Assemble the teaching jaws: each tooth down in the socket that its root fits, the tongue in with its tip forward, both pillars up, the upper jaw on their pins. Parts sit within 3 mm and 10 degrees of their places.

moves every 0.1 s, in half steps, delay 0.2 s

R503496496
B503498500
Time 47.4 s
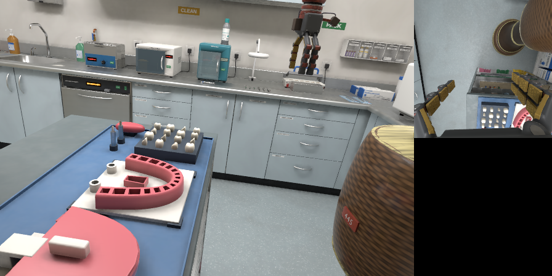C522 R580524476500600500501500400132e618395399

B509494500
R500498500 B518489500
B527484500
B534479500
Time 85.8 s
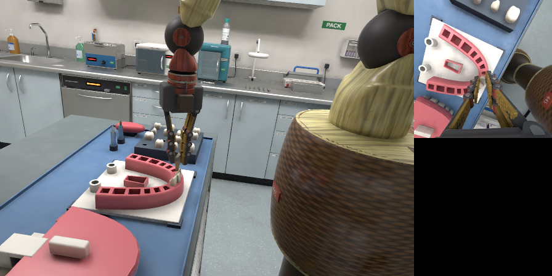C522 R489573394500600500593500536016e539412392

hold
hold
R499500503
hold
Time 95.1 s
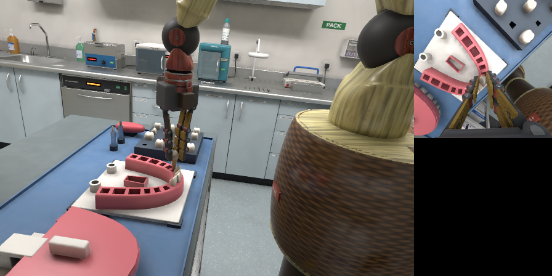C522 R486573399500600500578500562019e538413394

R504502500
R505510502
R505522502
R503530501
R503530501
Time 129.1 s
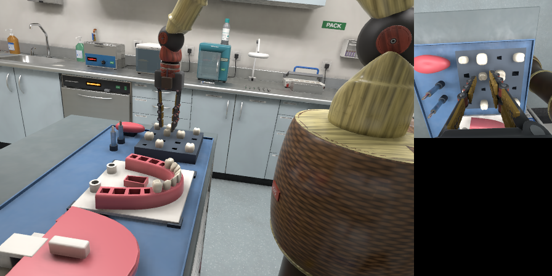C522 R472577466500600500599500490033e530428430

hold
R503508496
R502520495
R502530495
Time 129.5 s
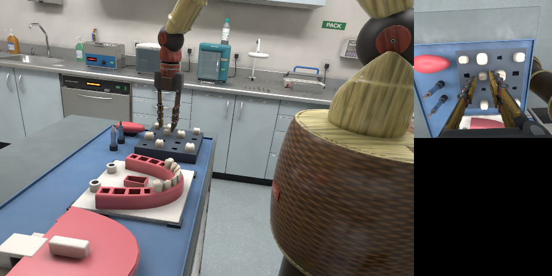C522 R472578466500600500599500490033e530428430

R499526498501500502467
R502518499
R502508499
R502500499
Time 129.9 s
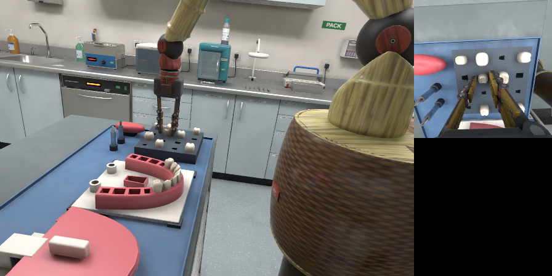C522 R472583465500600500599500490033e528431431

hold
hold
hold
hold
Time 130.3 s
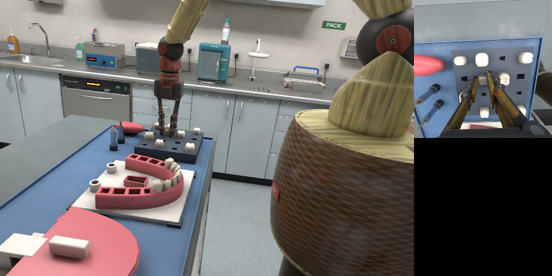C522 R472584466499600500599501490023e527432432

hold
R503474496
R503448496
R502426495500490500500
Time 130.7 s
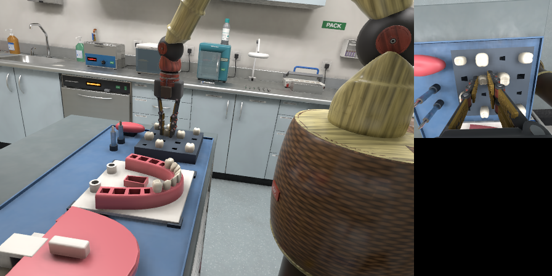C522 R472583465499600500599501490022e528432432

R505424487499478498500
R504430471500468500500
R505442454500464500500
R508460437500462500500
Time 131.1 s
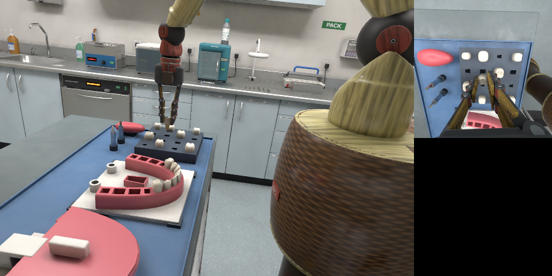C522 R472570464499600500600501500022e532425428

R510476427499462498500
R511490424499462498500
R511496424500462500500
R510496422500462500500
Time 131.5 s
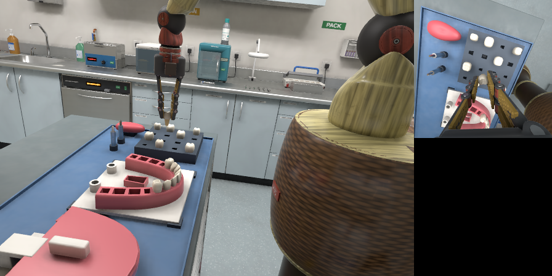C522 R473564451499600500596500526022e536417420

R510496422500462500500
R510496422497462499500
R510496422497462499500
R510496422498462501500
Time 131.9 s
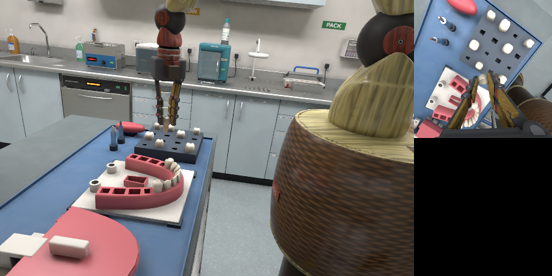C522 R475564434500600501584500554022e538414410

R513498423500462500500
R511498424498462501500
R509502425498462501500
R507514430498462501500
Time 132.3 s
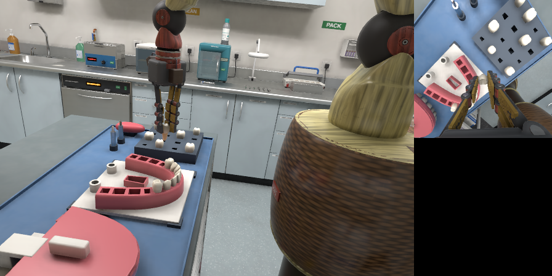C522 R477564418500600501566500575022e539412403

R510530440499466498500
R507544463497476499500
R503546488498488501500
R503530501
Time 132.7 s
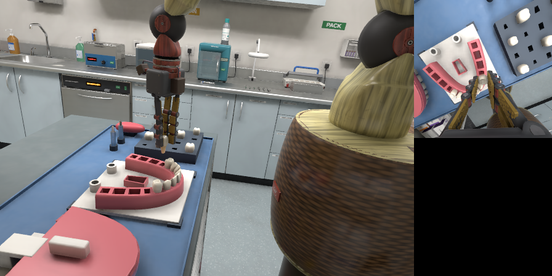C522 R478570406500600501547499588022e536414397

hold
hold
hold
hold
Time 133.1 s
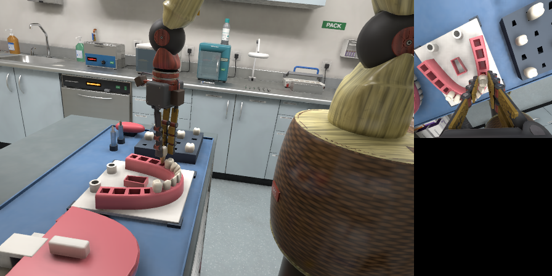C522 R478574406499600500546500589022e534416398

hold
hold
R501498502
hold
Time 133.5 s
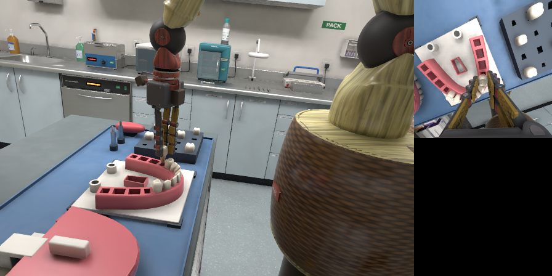C522 R478574406500600500546500589022e534417398

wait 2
R501502502
R501508502
R502518504
R503524501
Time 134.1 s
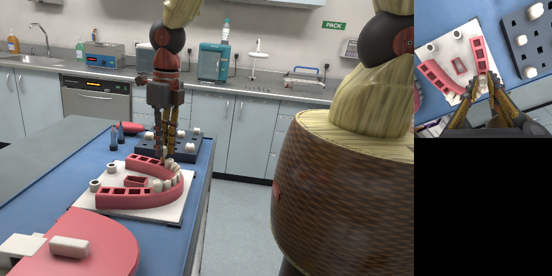C522 R478575406499600500546500589022e533417398

R503526501
R503520501500500500511
R503514501
R503508501
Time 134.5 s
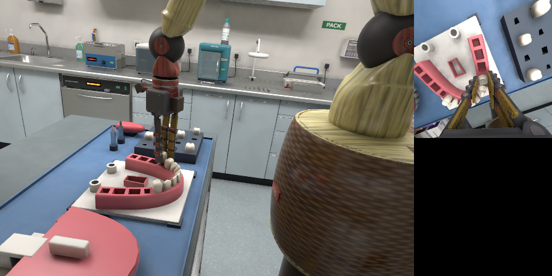C522 R477580406500600500546500589022e530421399

hold
hold
hold
hold
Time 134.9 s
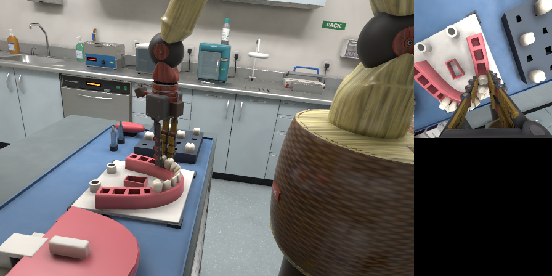C522 R478582406500600500546500589030e529422399

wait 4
R504496500
hold
hold
hold
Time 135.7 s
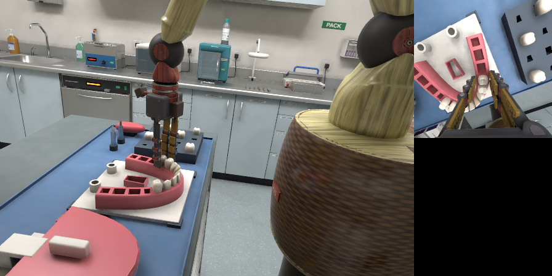C522 R478582406500600500546500589034e529422399

R502474499
R500450504501504502500
R494440529501518502500
R491452557500530500500
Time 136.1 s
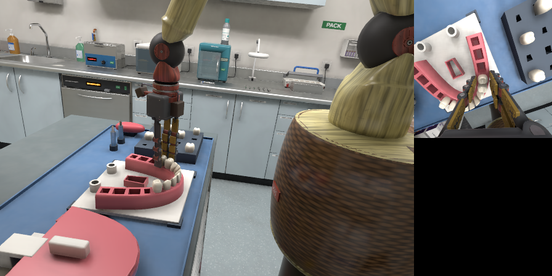C522 R478579406500600500546500589034e532418398

R482470579499538498500
R479486587499540498500
R480496589500540500500
R481498586501538502500
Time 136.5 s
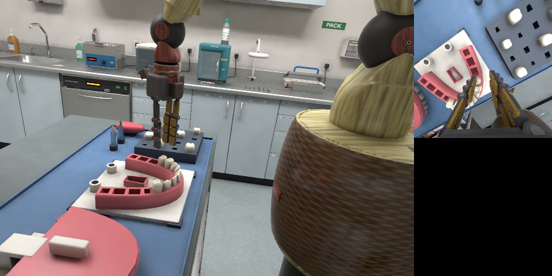C522 R475570418499600500564500577034e534417405

R483496585503538501500
R483496585502538499500
R481496586502540499500
R481498586500540500500
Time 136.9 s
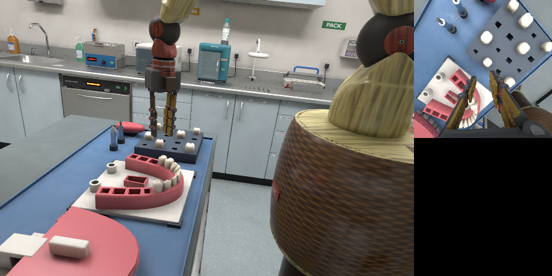C522 R471570436499600500582501557034e532420414

R481498586501538502500
R481496586503538501500
R482496584503538501500
R482498584502538499500
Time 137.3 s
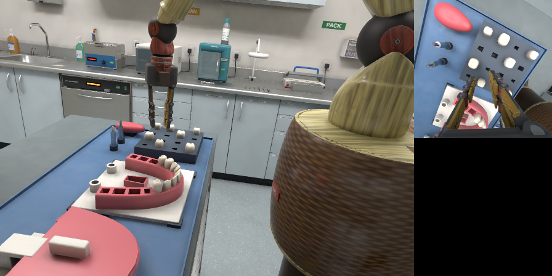C522 R467571454499600499595501532034e530424424

R482504584503538501500
R482510579503538501500
R487524561501534502500
R490532540501526502500
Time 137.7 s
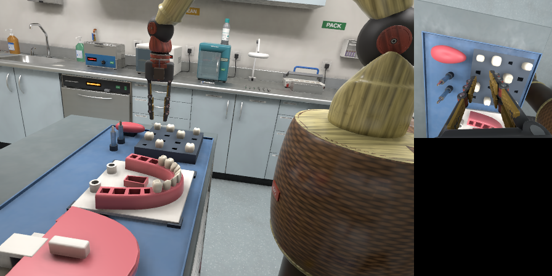C522 R463571472500600500600500505034e527431433

R500526518502514499500
hold
hold
R503494496501500502500
